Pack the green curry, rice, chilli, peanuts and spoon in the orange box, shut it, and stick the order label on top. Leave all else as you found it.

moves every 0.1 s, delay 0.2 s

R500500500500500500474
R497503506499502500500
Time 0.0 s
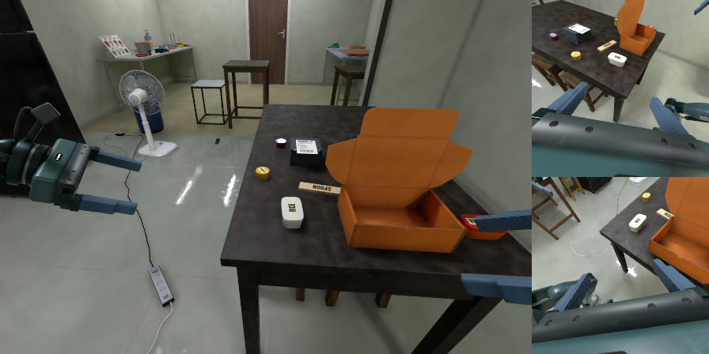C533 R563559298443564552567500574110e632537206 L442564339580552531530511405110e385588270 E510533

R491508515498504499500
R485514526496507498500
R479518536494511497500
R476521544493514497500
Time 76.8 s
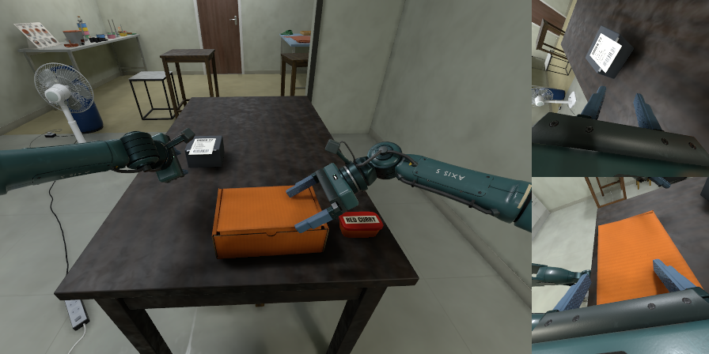C536 R514592347416553490492506600110e608557293 L441593398502561579532575442050e398540296 E497536

R501508500 L509498529509506515500
R502508500 L509496528509506514500
L507498523506505511500
L504498516504503508500
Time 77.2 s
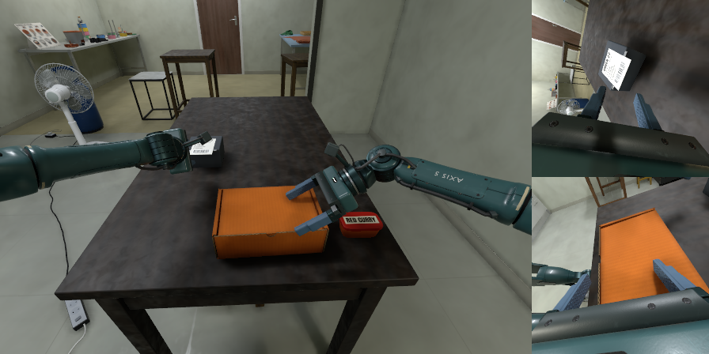C536 R514593346416553490492506600110e608557293 L444591410497551586510586450050e408542302 E497536

L502499508
L501500503501501501500
hold
L500501500500500500500
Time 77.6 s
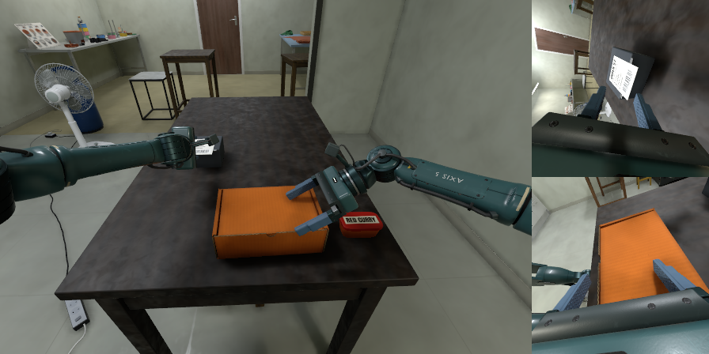C536 R514594346416553491492506600110e608557293 L446591414497547588502588453050e412543304 E497536

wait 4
L500501501
L500501502
L500502502
hold
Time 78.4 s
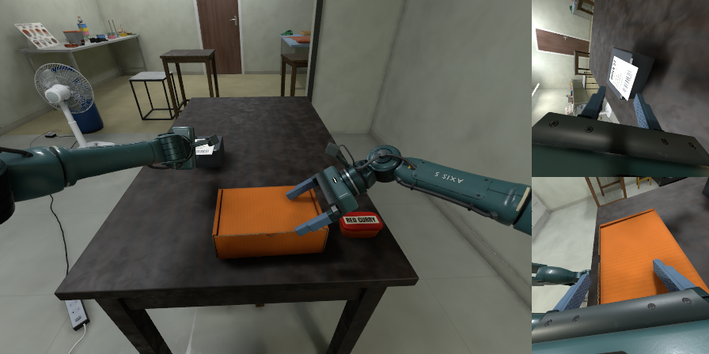C536 R514594346416553491492506600110e608557293 L446591414497547588502588453050e412543304 E497536

hold
hold
L499504503
L499509506
L499515510
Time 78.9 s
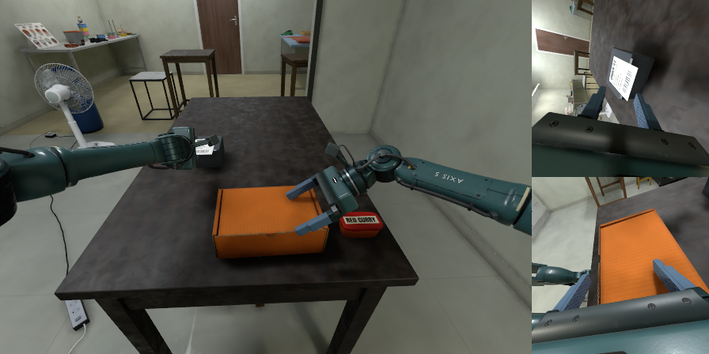C536 R514594346416553491492506600110e608557293 L445592415497547588502588453050e413544304 E497536

L499518514
L499515517
L499508517
L499503514500500501500
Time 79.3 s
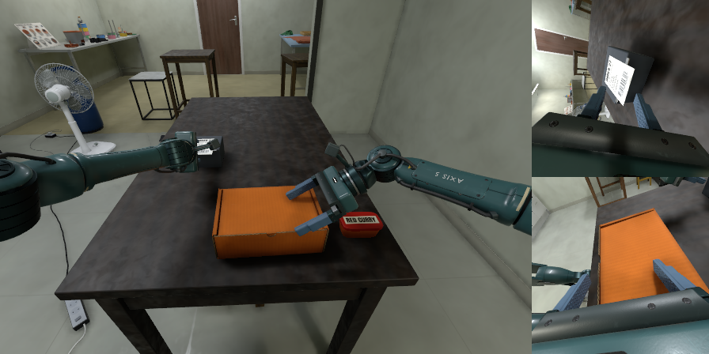C536 R514594346416553491492505600110e608557293 L445598421497547588502588453050e419549306 E497536

L500501509
L500501505
hold
L500501501
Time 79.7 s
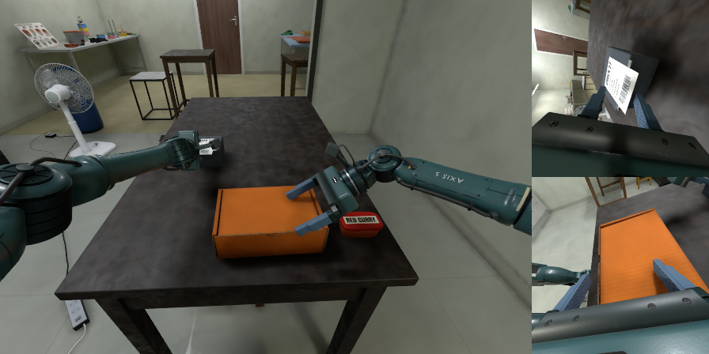C536 R514594346416553491492505600110e608557293 L445598424496547588501588453050e426551307 E497536

L500500501500501500460
L500500501500500500460
L500501500500500500460
L500501500500500500461
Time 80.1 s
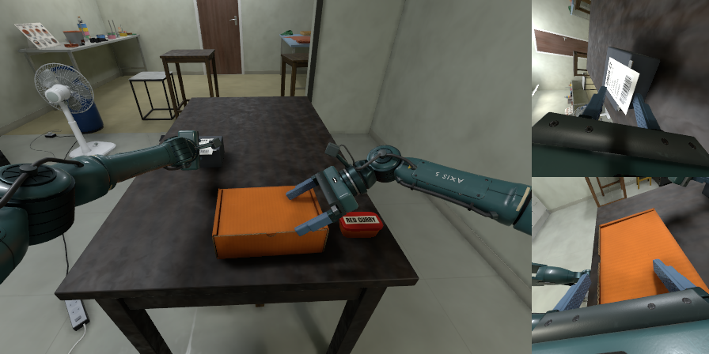C536 R514594346416553491492506600110e608557293 L445598425497547588501588453039e426551307 E497536

hold
hold
hold
hold
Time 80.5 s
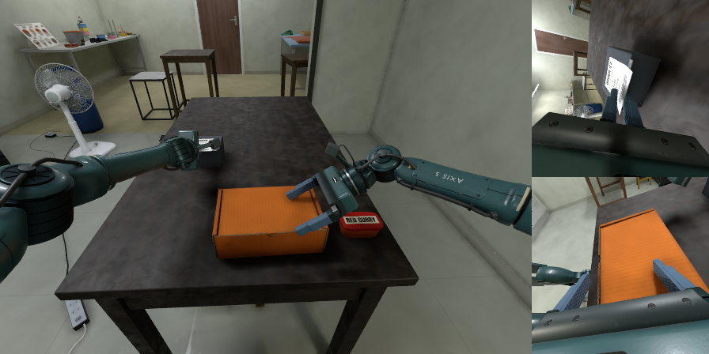C536 R514594346416553491492506600110e608557293 L445598425497547588501589453003e425551307 E497536

hold
hold
hold
hold
R503492500498500499500 L500499502499500500500
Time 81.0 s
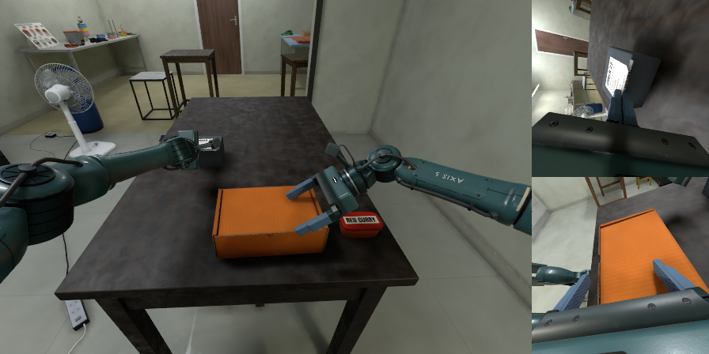C536 R514594346416553491492506600110e608557293 L445598425497546589501589454000e425551307 E497536

R506477503500500500460 L500493503
R509470518502500499460e498484505 L500478502e498483499
R512477530503500497460e490483511 L501463498
R510487534504501497460 L504457492500501499500
